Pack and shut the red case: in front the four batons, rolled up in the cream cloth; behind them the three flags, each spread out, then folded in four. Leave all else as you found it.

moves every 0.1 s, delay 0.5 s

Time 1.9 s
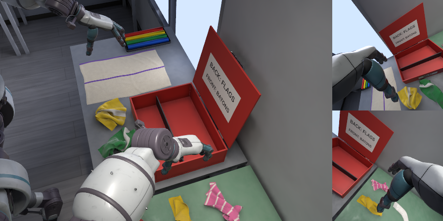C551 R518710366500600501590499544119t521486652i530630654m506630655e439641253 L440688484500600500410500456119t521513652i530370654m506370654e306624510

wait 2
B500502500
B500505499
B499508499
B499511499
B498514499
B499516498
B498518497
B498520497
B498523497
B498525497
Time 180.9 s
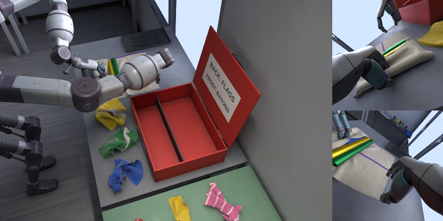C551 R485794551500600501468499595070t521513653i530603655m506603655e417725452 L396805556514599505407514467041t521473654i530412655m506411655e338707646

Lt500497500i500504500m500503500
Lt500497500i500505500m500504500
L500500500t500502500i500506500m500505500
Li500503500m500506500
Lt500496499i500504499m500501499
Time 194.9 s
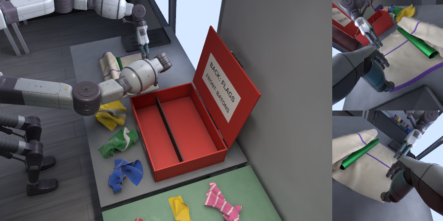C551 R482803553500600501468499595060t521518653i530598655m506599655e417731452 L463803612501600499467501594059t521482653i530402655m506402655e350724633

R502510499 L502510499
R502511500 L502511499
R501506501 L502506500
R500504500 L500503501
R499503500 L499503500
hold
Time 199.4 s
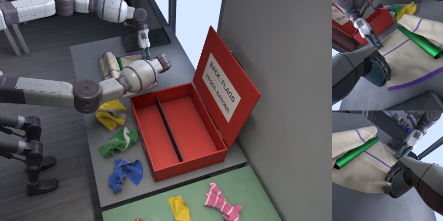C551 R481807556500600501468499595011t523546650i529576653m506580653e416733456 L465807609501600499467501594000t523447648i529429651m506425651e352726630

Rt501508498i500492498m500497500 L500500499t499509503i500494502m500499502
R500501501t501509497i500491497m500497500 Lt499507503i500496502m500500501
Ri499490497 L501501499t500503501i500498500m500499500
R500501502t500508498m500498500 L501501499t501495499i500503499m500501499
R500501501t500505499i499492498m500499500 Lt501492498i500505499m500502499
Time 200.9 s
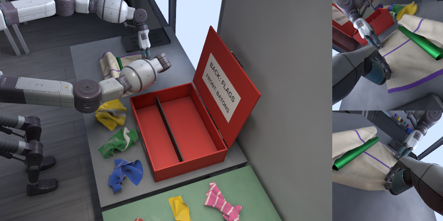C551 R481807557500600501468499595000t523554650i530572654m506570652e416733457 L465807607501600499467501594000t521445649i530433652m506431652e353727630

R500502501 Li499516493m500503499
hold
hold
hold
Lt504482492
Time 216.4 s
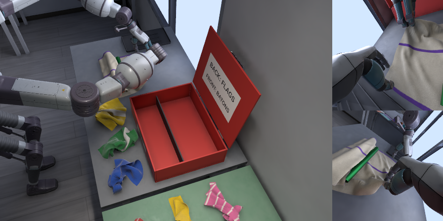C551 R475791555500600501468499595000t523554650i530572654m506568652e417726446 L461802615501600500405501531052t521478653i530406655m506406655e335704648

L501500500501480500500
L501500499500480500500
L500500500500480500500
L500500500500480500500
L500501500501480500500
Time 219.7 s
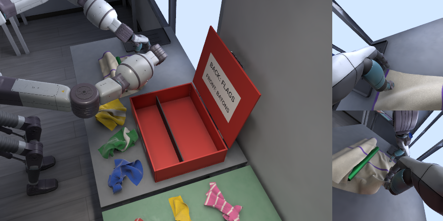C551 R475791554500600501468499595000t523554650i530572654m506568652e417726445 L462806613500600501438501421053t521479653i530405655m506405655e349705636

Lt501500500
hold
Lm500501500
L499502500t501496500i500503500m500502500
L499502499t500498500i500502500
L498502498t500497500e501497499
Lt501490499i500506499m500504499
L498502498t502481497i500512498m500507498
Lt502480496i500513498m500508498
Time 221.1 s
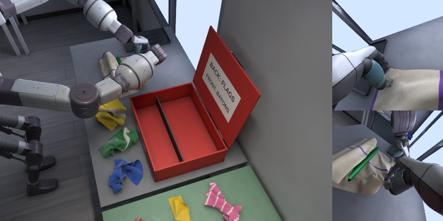C551 R475791554500600501468499595000t523554650i530572654m506568652e417726445 L461807612500600501438501421025t523461651i530418653m506413653e349704636

L498500498t499507503m500500501
Lt499508502i500496501m500499501
L499500498t499509502i500495501m500498501
L499500498t499509502i500495501m500497501
L498500498t499507502i500496502m500498501
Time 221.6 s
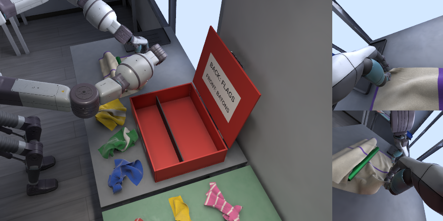C551 R475790554500600501468499595000t523554650i530572654m506568652e417726445 L461807611500600501438501421005t523451649i530427652m506423652e349704636

L499501499t500506502i500497501
hold
Lt500504501
hold
Li500501500
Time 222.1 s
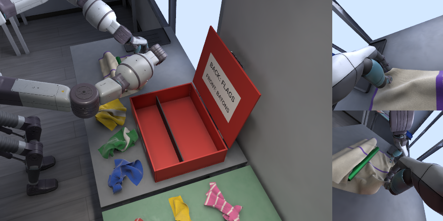C551 R475790554500600501468499595000t523554650i530572654m506568652e417726445 L460807610501600501438501421021t521462652i530421654m506420654e349704636

L500502500501500499500
L499502499503500498500t500502500
L499503498503500497500t501499500
Lt501493498i500504499m500502499
L499503499t502484496i500509497m500505498
Lt503475492i500515495m500508497
L499502499t502479493i500513496
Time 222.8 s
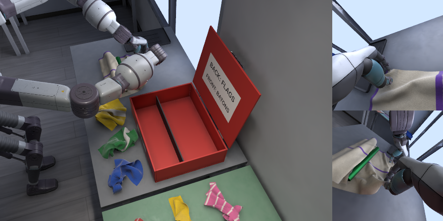C551 R475790554500600501468499595000t523554650i530572654m506568652e417726445 L460806610501600501438502421024t521465653i530420655m506420654e349704636

Lt502484494i500510497m500506499
Li499510497m500505499
L499500499t502488495i499511496
L499500499t502487495i499512496m501504499
L499500499i500513495
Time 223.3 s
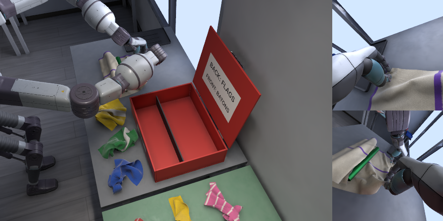C551 R475791554500600501468499595000t523554650i530572654m506568652e417726445 L459807610503600503438505421000t523445648i530431651m506426652e349704636

L499500499t503486494i500514495m500503499
Lt503485494m500503500
L499500499i499514495
L499500499i499515495m500503500
Lt503484493i499516494m500503499
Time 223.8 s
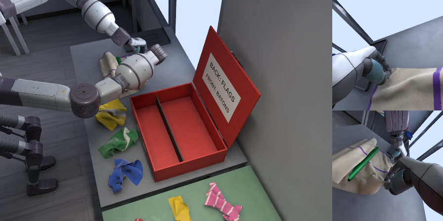C551 R475790554500600501468499595000t523554650i530572654m506568652e417726445 L459807609503600504438505421000t521443648i529431652m506432651e349704636

Lt503483493m500503499
Li499516494m500503499
Li500517493
Lt504482492m500503499
Lm500503499
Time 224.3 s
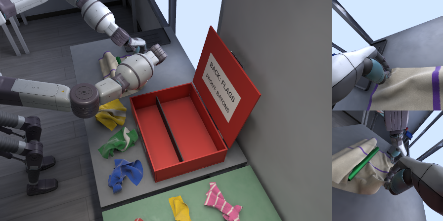C551 R475790554500600501468499595000t523554650i530572654m506568652e417726445 L458807609504600504438505421000t521443649i530431653m506435651e349704637

Li498517493
Lt503482492
hold
Li499518493
Lm501503499
L500499500t503481491
L499498499i499518492m500504498
L499497499
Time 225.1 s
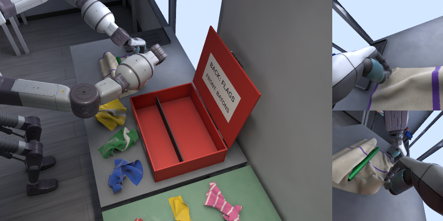C551 R475790554500600501468499595000t523554650i530572654m506568652e417726445 L458807609504600504438505421000t521443650i530432654m506437651e349704637

L499495499
L499493500e501492499
L498491499e500492500
Re500496499 L498491499
L498493499
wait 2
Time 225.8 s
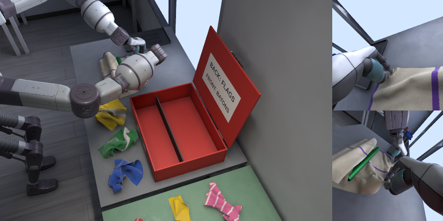C551 R475791554500600501468499595000t523554650i530572654m506568652e417726445 L458805608503600504438505421000t522443650i531433654m506437651e348703637

hold
hold
R499500501 L500495501t502485494i498514494m501501499
R499500502 L500489502t501493497i498509497m500499501
R498501503 L501485503t500500499i499504499m500497502
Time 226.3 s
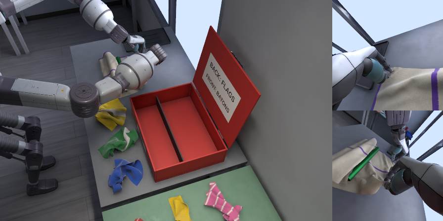C551 R475791554500600501468499595000t523554650i530572654m506568652e417725445 L457802608504600504438505421000t522443650i531433654m506437651e348701637

R498501504 L500486502t499507501i500499500m499495502
R498501504 L499487501m500496502
R499500503 L497487500t500504501
R499500503 L496488500t501492498i499507498m500503499e497491502
R498498503 L495486500t500504502i500501501m500502500e495488503
R493488501501500499500 L494478499501501500500t500503502i500501501m500503500e493484504
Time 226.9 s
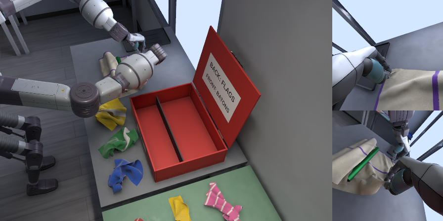C551 R475791555500600501468499595000t523554650i530572654m506568652e417726445 L457797609504600504438505421000t521446650i531432654m506434653e346699638

R489476498502500497500 L493471498502502500500t500502502i500502501e490482506
R484472495 L489471496502503499500e488484508
R482477494501499497500 L485476494501503499500t501498499i499504499m500501500e487486509
R482482494501500497500 L482482494501503499500t502485495i499512495m500505498
R487487496501500498500 L487487495t504475490i498518492m501509496
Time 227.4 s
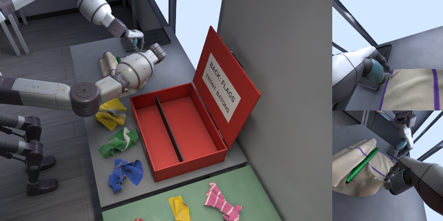C551 R473790556500600501468499595000t523554650i530572654m506568652e417725445 L455790609504600504438505422000t521451652i531433655m506434654e344694640

R493495497 Lt503480492i499514494m501506497
Lt502489495i500509496m500502499
Lt502496498i502504498m500499500
Lt501502500i501500500m499498501
R500500500 Lm500498501
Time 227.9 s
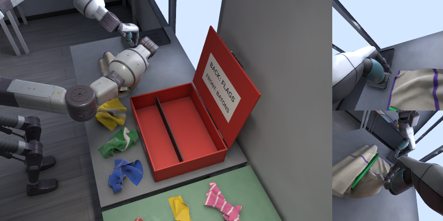C551 R466779554506600503468499595000t523554650i530572654m506568652e417719434 L448779607506600506435509425000t520448652i529436654m506438653e338687644

Lt500501500
L501501500t500501500i500499500m500498501
R500500500 L503506500t500511501i501489502m500489502
L506511500t500526502i501477502m500478501
L507513500499500501500t501531501i500469500m500469500
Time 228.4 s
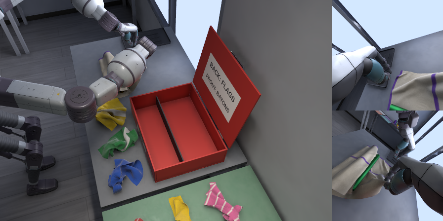C551 R465778554505600503468498595000t523554650i530572654m506568652e417719433 L448779606506600506435508425000t520450652i531435655m506437654e338687644

L507512500i499478499
L506512500t501510499i499487498m500487499
L506512500500501500500i499496499
L507512500e506506496
L507512500e505504496
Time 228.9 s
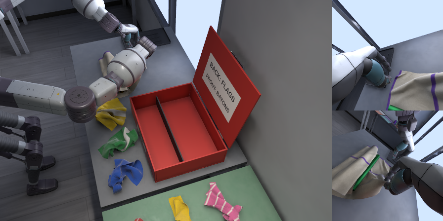C551 R465778554505600503468499595000t523554650i530572654m506568652e417719433 L450782606505600506435508425038t520473654i532414656m506415655e340689643

L507512500499500500500e507506495
L507512500t500499500e505505496
L506514500499500501500
L508510500
L506513499
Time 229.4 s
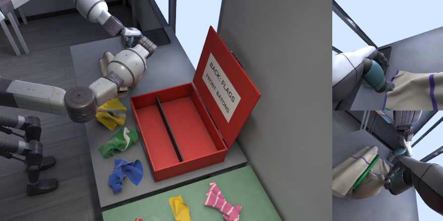C551 R465778554505600503468499595000t523554650i530572654m506568652e417719433 L454788606504600505434507425061t521483653i530401655m506402654e343693641

L506513500
L507512500499501500500
L507512500
L507511500
L506513500500500501500
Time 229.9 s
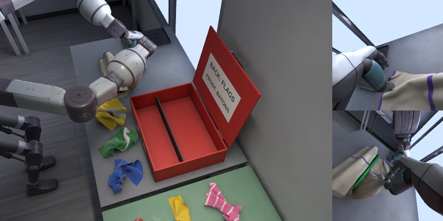C551 R465778554505600503468499595000t523554650i530572654m506568652e417719433 L457794606503600504434505425060t521482653i530401655m506402654e346696639

L503518500e506509495
L501520499500500500500e506508495
L500514500
L500506501
L499504501
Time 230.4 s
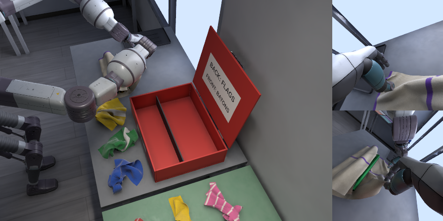C551 R465778554505600503468499595000t523554650i530572654m506568652e417719433 L460800606503600503433504426060t521482653i530401655m506402654e348701637

L499504500
hold
hold
Lt500501501
L500502500t501499501i500502500m500502500
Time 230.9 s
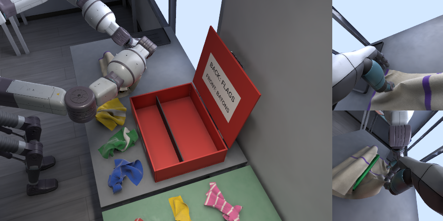C551 R465778554505600503468498595000t523554650i530572654m506568652e417719433 L461806606503600503433504426060t521482653i530401655m506402654e350704635

L499503499t501498500m500501500
L499503498t501491499i500506499m500503499
L498503498t502481497i500512498m500506499
L498503498t502479497i500513498m500507499
L498502499t502477495i499515498m500509499
L498501499t501487498m500508499
L498500498t499499500i500503500m500505500
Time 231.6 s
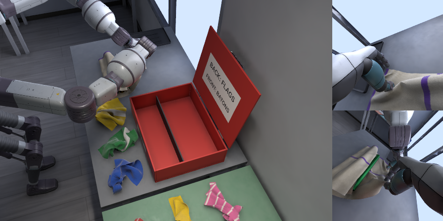C551 R465778554505600503468498595000t523554650i530572654m506568652e417719433 L460806606502600503433503426055t521480653i530404654m506403654e350704635

Lt499506502i500498501
L499500498t499509503i500495502m500500501
L498500498t499509503i500495502
L498500497t499510502i500495501m500499501
L498501498t499506502i501499501m500500501
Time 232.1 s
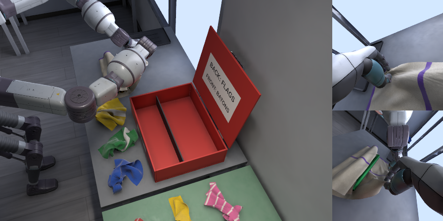C551 R465778554505600503468498595000t523554650i530572654m506568652e417719433 L459807605503600503433504426015t523454649i529422652m506415653e349704636

L498502498t499504501m500502500
L498502498t500498500i500502500m500501500
L498502498t501488498i500508498m500504499
L498502498t502480495i499513496m500506498
L498502498t503474491i500517495m501509497
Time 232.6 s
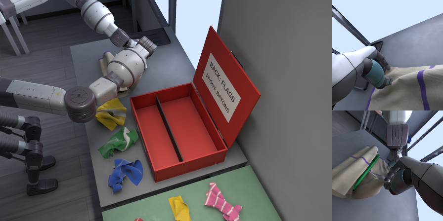C551 R465778554505600503468498595000t523554650i530572654m506568652e417719433 L459806604503600503433504426030t522465652i530415654m506415654e349704636

L498500498t502481493m501507498
Lt501492497i500507498
Lt500497500i499504500m500501501
Lt500501501i499503500m499499501
Lt500503502i500501501m499499502
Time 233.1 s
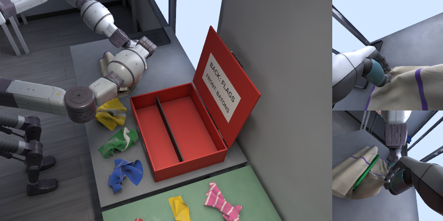C551 R465778554505600503468498595000t523554650i530572654m506568652e417719433 L458807603503600503433504426001t523447648i530428651m506422652e349704636

Lt500504502
Lt499505502i500499501
hold
Lt499503501
L500501500t500503501i500498500
Lt500503501
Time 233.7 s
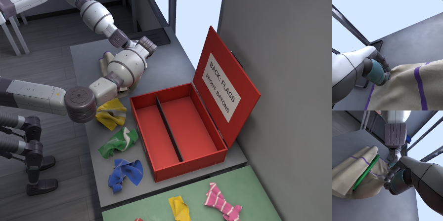C551 R465778554505600503468498595000t523554650i530572654m506568652e417719433 L457807603503600503433504426002t522449650i530428653m506424653e349704636

hold
Lt500503501i500499501m500499501
Li500499501
L500501500499500501500t500503501
L500501500498500501500t500503501
Lt500503501i500499500
Lt500505501i500498500
L500501500500500501500t500506501
hold
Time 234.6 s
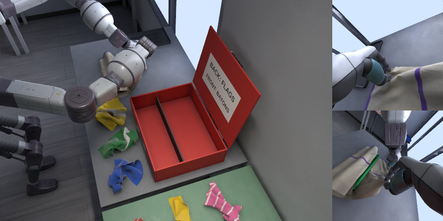C551 R465778554505600503468498595000t523554650i530572654m506568652e417719433 L457807603503600503433504426009t522454652i530425654m506424654e349704636

Lt500505500
Lt500505500i500499500
Lt500501500
Lt500494499i500503499m500502499
Lt501485497i500508498m500505499
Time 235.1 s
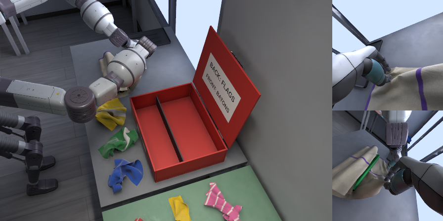C551 R465778554505600503468498595000t523554650i530572654m506568652e417719433 L457806603501600501433502426014t522458653i530424654m506423655e349704636

Lt502478493i500513496m501507497
Lt503476491i500515495m501508497
Lt502483493
Lt502482493i499514495m500504499
Lt502481492i499515494m500504499
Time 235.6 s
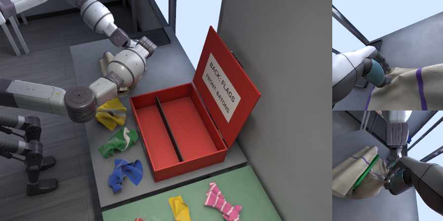C551 R465778554505600503468498595000t523554650i530572654m506568652e417719433 L457807602501600501433502426012t522458652i530425654m506425654e349704636

Lt503480492i499516494m500505499
Lt503480491m500505498
Lt503479491i500517493
Li500518493m500505498
hold
hold
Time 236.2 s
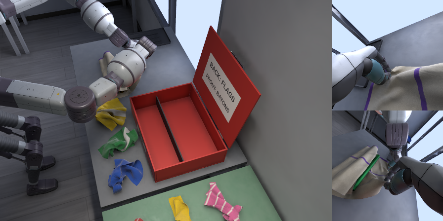C551 R465778554505600503468498595000t523554650i530572654m506568652e417719433 L457807602501600501433502426000t522447650i529429654m506433652e349704636

Lt502478491
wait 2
L500499500i499519493m501505498
L500498500
L500497500t502478490
L500496500i499519492m500506497
L499493500t502477489e500493500
L498491500
L498489500t503477490
L497490501
